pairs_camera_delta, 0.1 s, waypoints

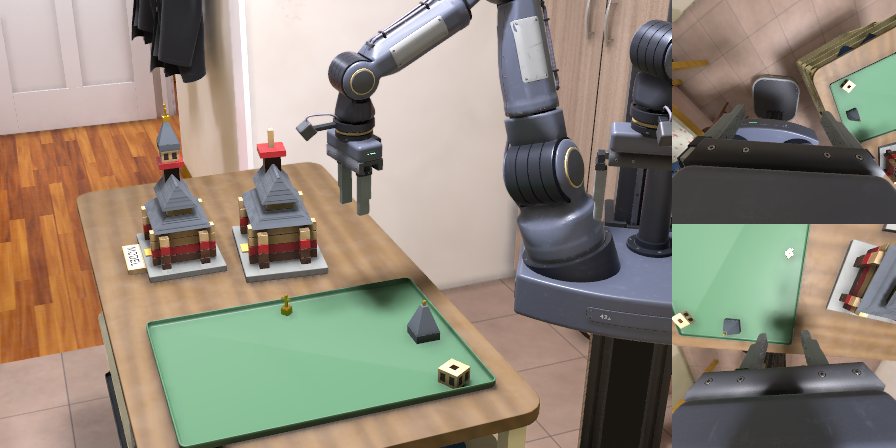R 32 -38 1605, 1 91 42, -49 -36 79, 49. L 417 -14 1255, 2 91 42, -97 -9 23, 110. Base. Camera 838, -1 -91 -42

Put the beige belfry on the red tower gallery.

R: position x=+38 y=+53 z=-47 rotation rx=+0.0 ry=-4.2 rz=-2.1 | L: position x=+0 y=+0 z=+0 rotation rx=+0.0 ry=+0.0 rz=+0.1 | base forward=+0 left=+0 turn_left=+0.0
